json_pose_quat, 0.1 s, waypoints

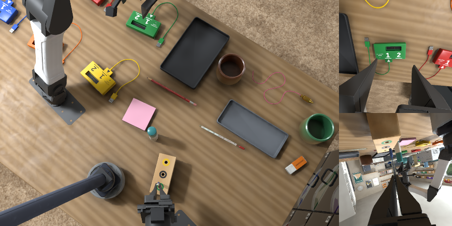R 92 -123 130, 62 68 -38, -73 68 2, 6. L 396 295 111, 1 0 -100, -10 99 0, 75. Camera 107 -165 1002, 16 18 -97, 71 -70 -1
{"right": {"position": [0.092, -0.123, 0.130], "rotation": [0.508, -0.325, 0.763, 0.232], "gripper": 0.006}, "left": {"position": [0.396, 0.295, 0.111], "rotation": [0.004, -0.051, 0.999, -0.002], "gripper": 0.075}}

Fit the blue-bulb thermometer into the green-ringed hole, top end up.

{"right": {"position": [0.092, -0.124, 0.130], "rotation": [0.526, -0.322, 0.750, 0.238], "gripper": 0.004}}
